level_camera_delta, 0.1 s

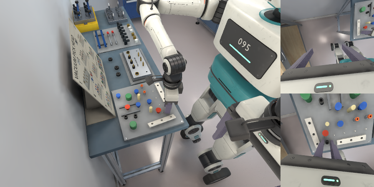R 98 636 420, 0 100 0, 5 0 100, 26. L 204 404 114, 0 100 0, -30 0 95, 128. Base. Camera 653, -3 78 62, 100 4 0

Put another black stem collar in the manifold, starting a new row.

R500500500500500500483 B500500500
